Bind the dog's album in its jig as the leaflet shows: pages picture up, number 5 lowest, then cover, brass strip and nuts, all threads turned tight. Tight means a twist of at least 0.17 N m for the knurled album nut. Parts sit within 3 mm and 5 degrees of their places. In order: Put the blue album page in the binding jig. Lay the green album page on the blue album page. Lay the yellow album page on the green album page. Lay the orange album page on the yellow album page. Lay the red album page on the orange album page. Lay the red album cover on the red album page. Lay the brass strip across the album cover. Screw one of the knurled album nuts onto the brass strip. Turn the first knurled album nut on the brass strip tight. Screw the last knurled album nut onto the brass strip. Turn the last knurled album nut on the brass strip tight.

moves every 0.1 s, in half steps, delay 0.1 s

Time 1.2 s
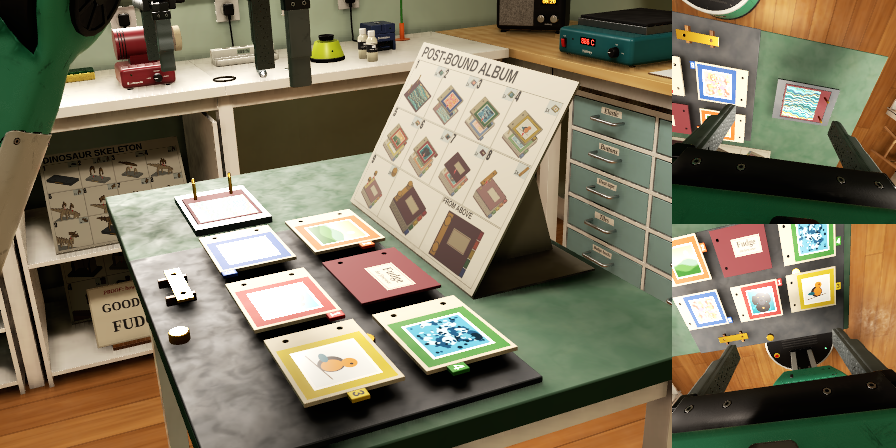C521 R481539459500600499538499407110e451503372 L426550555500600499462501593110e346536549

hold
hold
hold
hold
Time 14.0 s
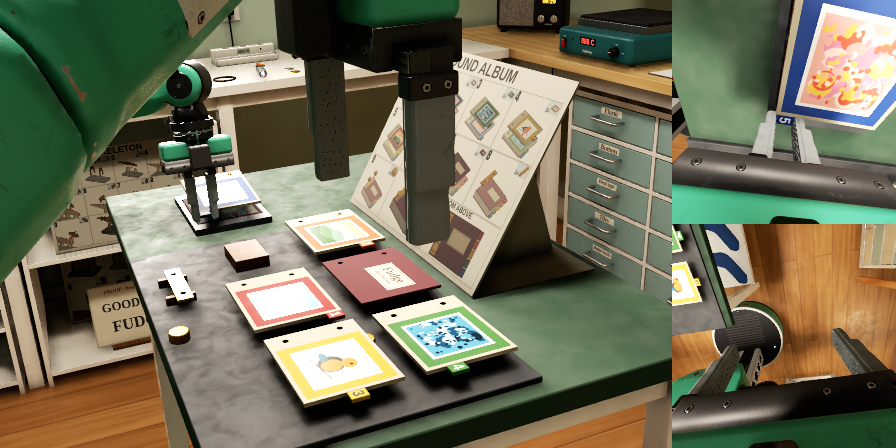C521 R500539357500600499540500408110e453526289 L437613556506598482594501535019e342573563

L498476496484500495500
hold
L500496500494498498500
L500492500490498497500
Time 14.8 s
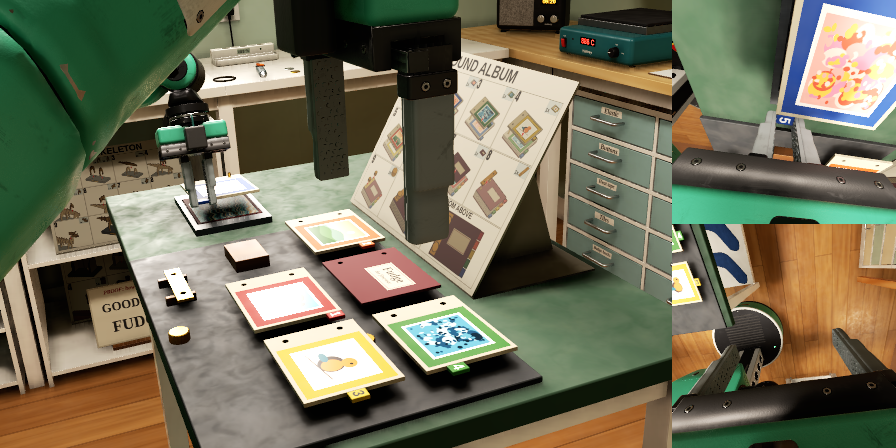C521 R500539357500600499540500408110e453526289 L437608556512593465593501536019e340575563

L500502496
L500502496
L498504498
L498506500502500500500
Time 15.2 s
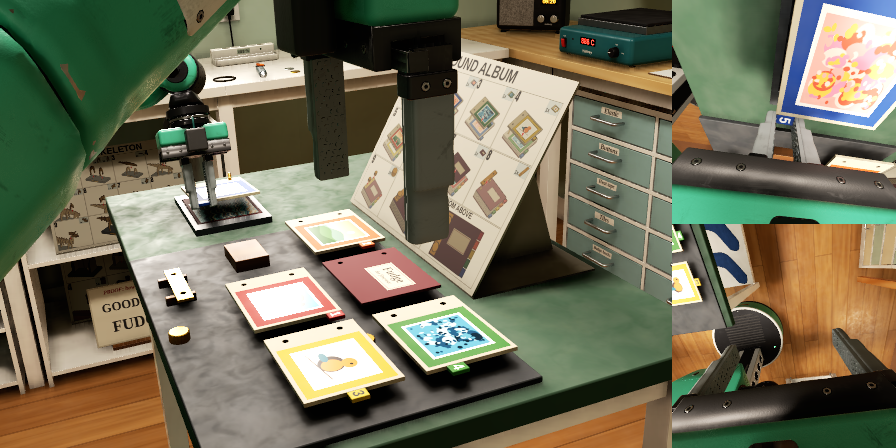C521 R500539357500600499540500408110e453526289 L437609556512593465593502536019e340575563

hold
hold
hold
L498512496506500502500
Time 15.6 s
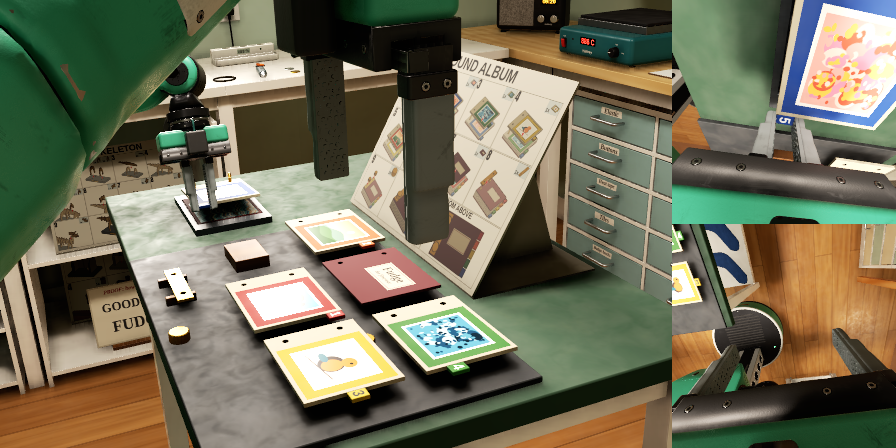C521 R500539357500600499540500408110e453526289 L437610556512593466593502536019e340575563

L498528496512500505500
L500528496
L500520498
L498512498
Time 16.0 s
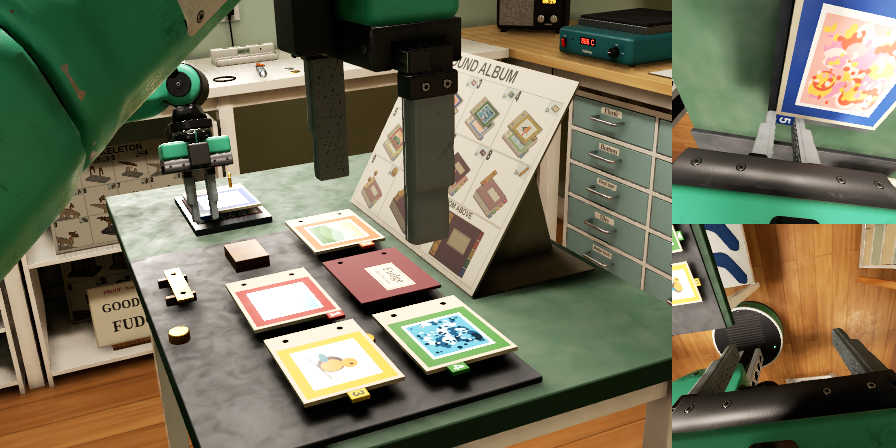C521 R500539357500600499540500408110e453526289 L437615556509595471593502536019e340576563

L498508498
hold
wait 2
L500498500500500500500
hold
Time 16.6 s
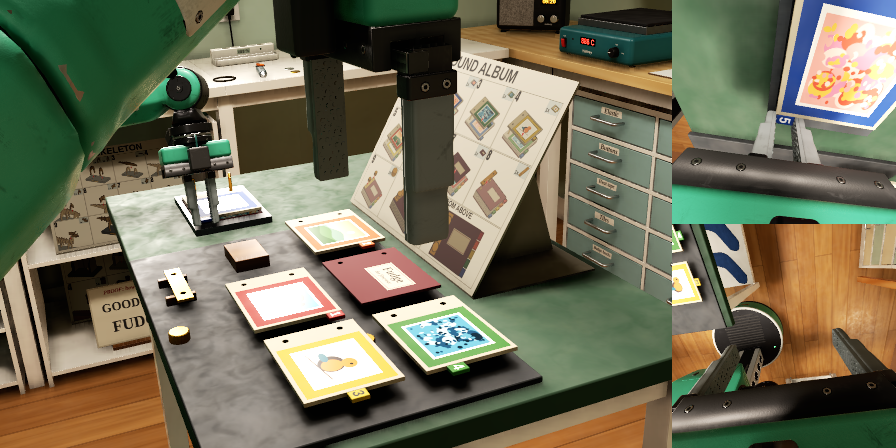C521 R500539357500600500540500408110e453526289 L437616556510595471593502536019e340576564

hold
L498498498
L498498498500500500517
hold
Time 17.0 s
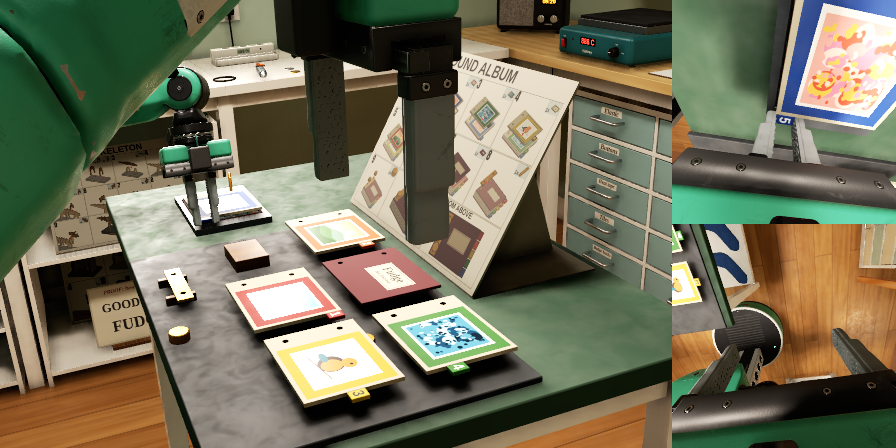C521 R500539357500600499540500408110e453526289 L437616556510595470593502536019e340576564

hold
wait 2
L498488498
L496474498
L501452492502500500500
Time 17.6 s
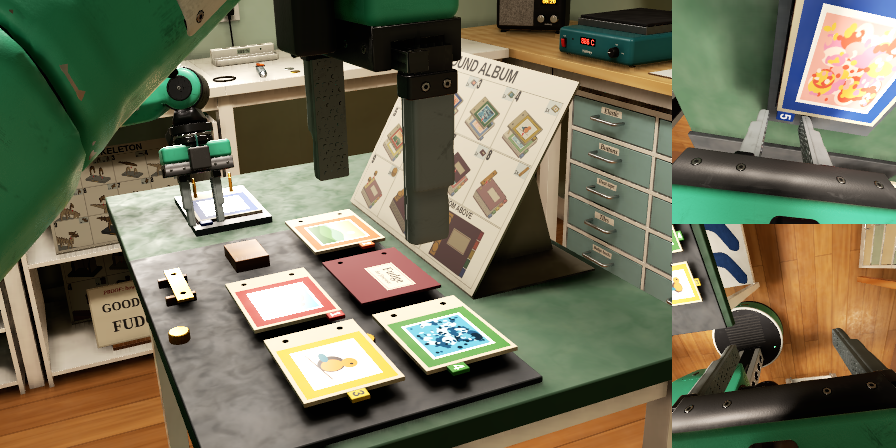C521 R500539357500600499540500408110e453526289 L437615556510595470593502536036e340576563

L507436485
L526434458
L546446428502500502500e552446496
L562468405504500502500e567436494
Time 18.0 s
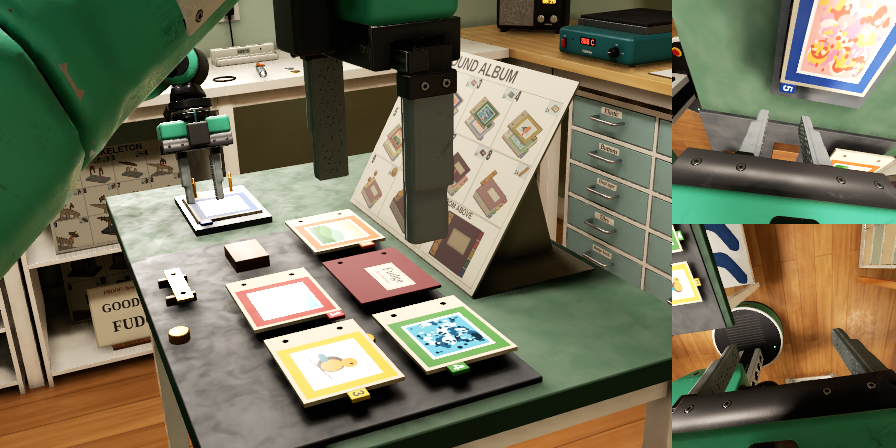C521 R500539357500600499540500408110e453526289 L439604552510595471593501536036e344572563

L569488395508500503500e575440490
L569502391508500503500e583444487
L569504391508500501500e590446481
L571504392508500501500e596444474
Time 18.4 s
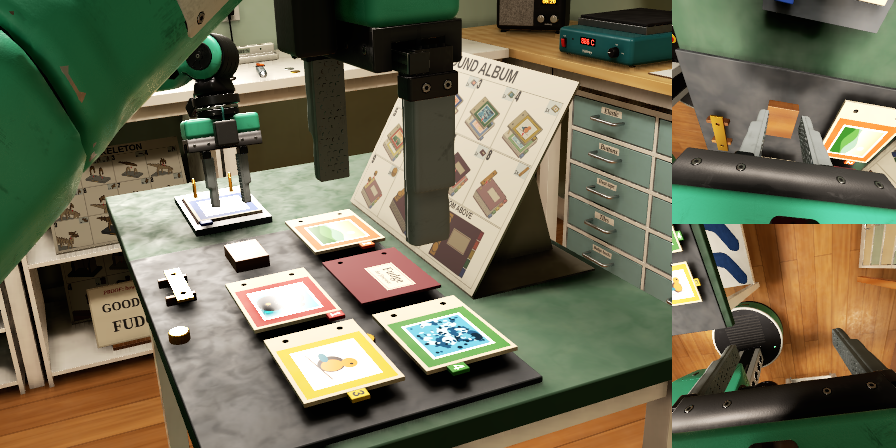C521 R500539357500600499540500408110e453526289 L454600531507597476593502536036e359559561

L571506392508500503500e603446466
L571504392508500503500e608450457
L571504394508500501500e606454451
L569504393508500501500e607460443
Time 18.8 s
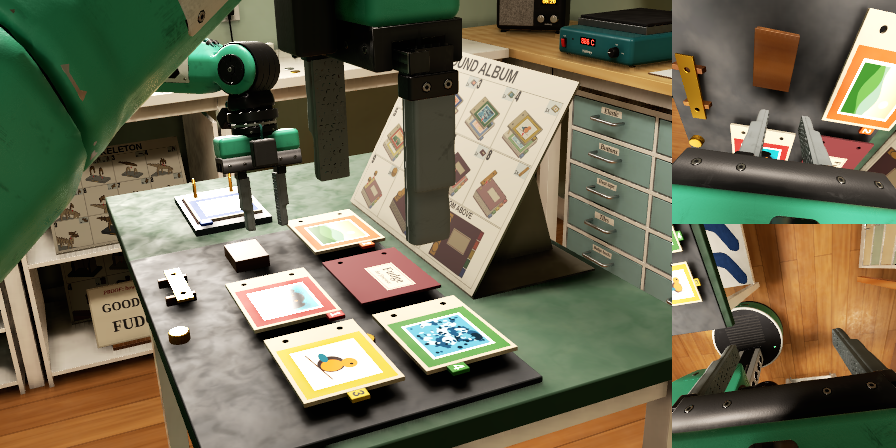C521 R500539357500600499540500408110e453526289 L469601509505598482593502536036e381547554

L571502392506500500500e610464433
L571504394506500500500e606470427
L571504394508500501500e607474417
L569504395508498501500e604482412
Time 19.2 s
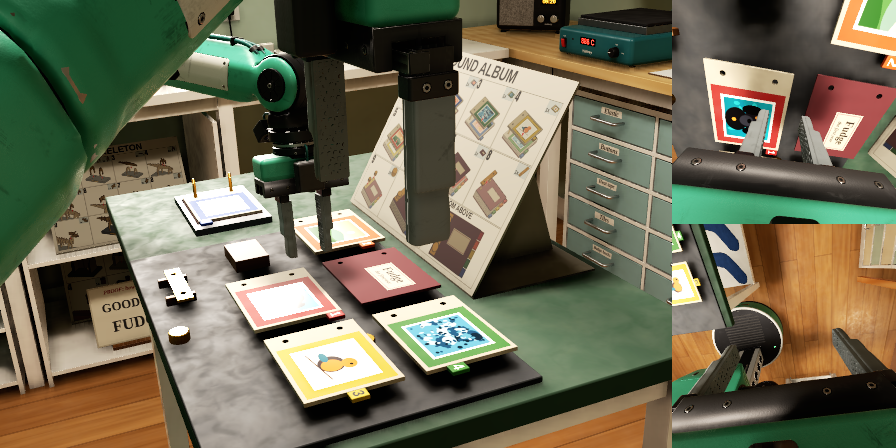C521 R500539356500600499540500408110e453526289 L484602486504599488593501536036e403539540

L571504394508498501500e598488406
L571502394508500501500e595494398
L569504393508500503500e589504393
L569504393508500503500e584510387
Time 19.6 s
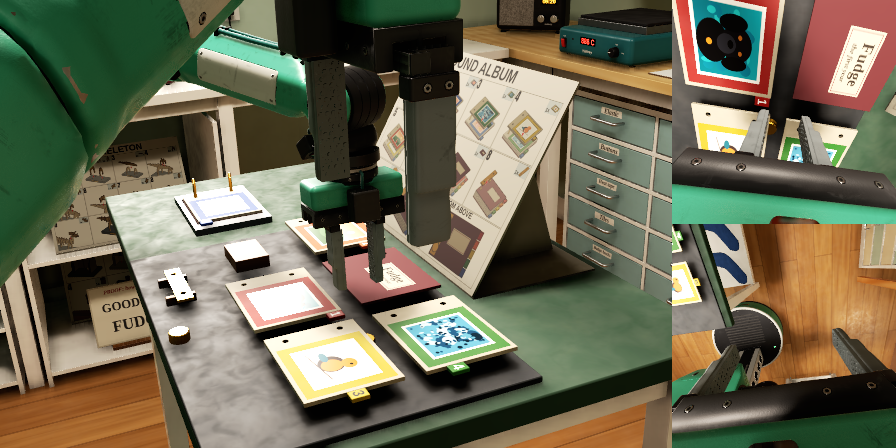C521 R500539356500600500540500408110e453526289 L500603464502600494593500537036e424536520

L571502396508500501500e578518382
L569502399e570526383
L564502403502500498500e561534389
L553502420e548534406
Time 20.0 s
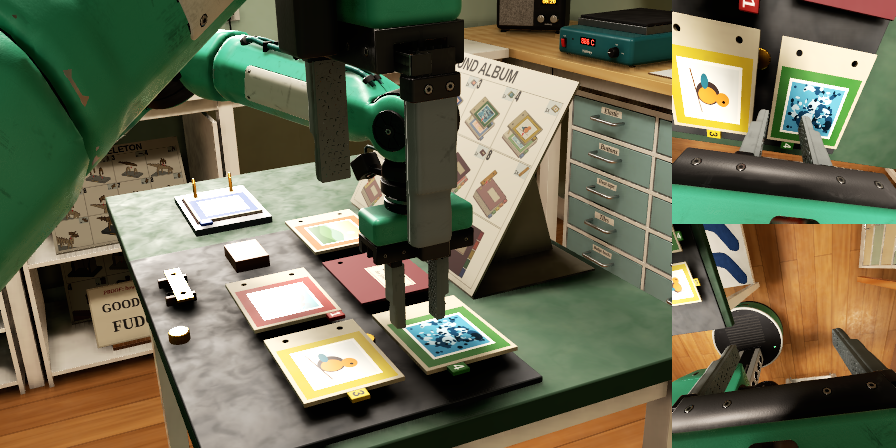C521 R500539356500600500540500408110e453526289 L515604441500600500593500537036e440539496

L537500443500500498500e532528430
L520500472e517518459
L507498493
hold
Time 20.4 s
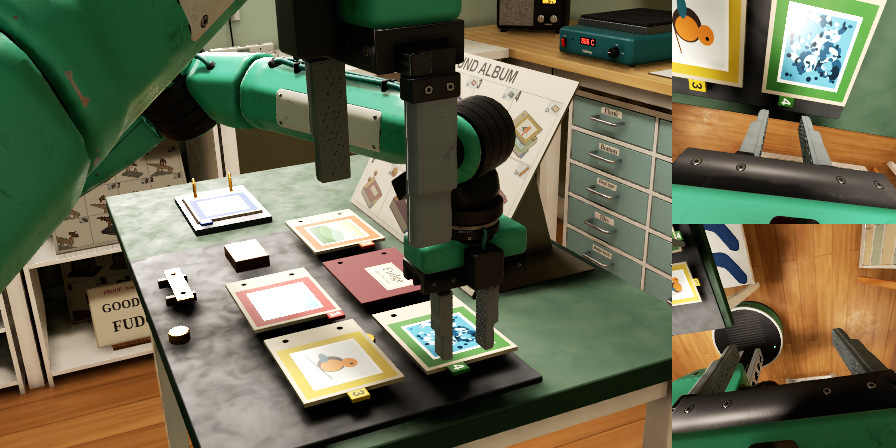C521 R500539356500600500540500408110e453526289 L524605428500600500593500537036e447544481

hold
hold
hold
hold
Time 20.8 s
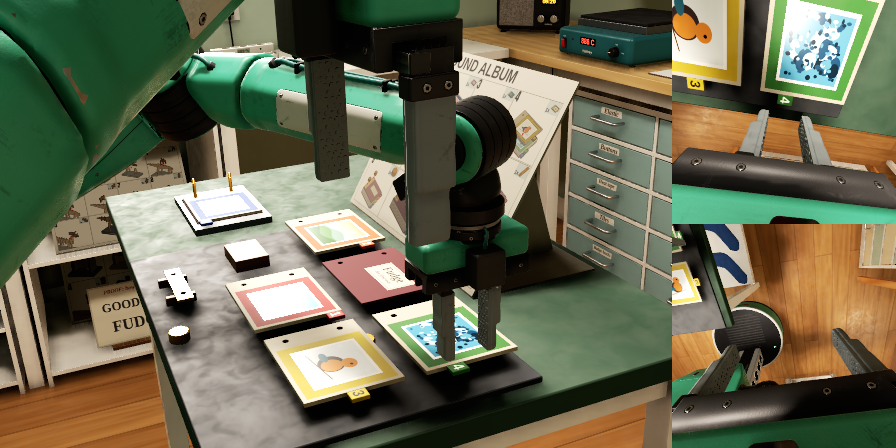C521 R500539356500600500540500408110e453526289 L524605428500600500593500537036e447544481

L498498504
hold
hold
hold
L496510504
